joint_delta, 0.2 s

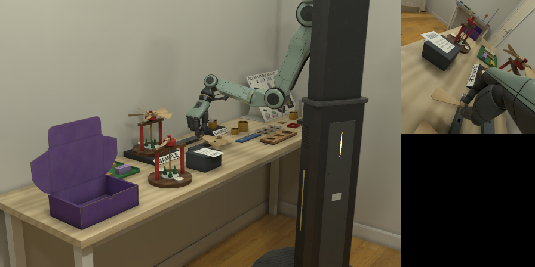R joints -39 15 88 33 -93 -72, 391 396 87, 3 -5 -100, -43 90 -6, 0, tips 19 42 148, 22 67 150, 8 52 79, -13 50 70. Torso joints 754. Base. Camera -1748 1265 735, 89 -36 -27, -38 -93 0

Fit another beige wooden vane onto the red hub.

R453472571493486558500t502518494i503483493m500501497r500501497 B500500500
